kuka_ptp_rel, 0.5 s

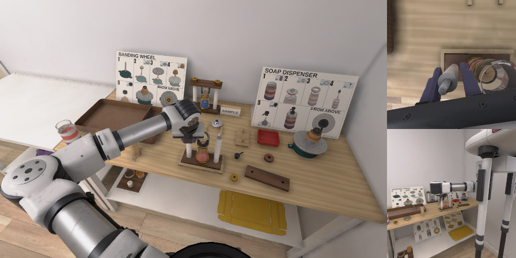R joints -77 90 92 119 109 75 -57, 728 150 121, 36 8 -93, 22 -98 0, 31. Torso joints 664. Base. Head 13 44. Camera 250 19 660, 70 17 -69, 23 -97 0

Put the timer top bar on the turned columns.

PTP_REL {A1 -0.27, A2 1.11, A3 -1.71, A4 0.48, A5 -1.80, A6 0.98, A7 0.13}
